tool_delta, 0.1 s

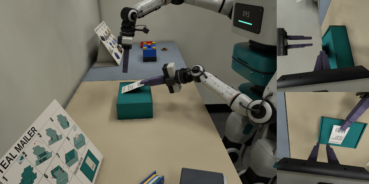R -85 396 1139, -14 99 -1, 1 -1 -100, 30. L 2 443 1057, -90 27 34, 28 96 0, 0. Base. Camera 1358, -2 42 91, 100 5 0

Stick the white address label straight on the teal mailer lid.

R500500500 L501519499495500497499 B500500500
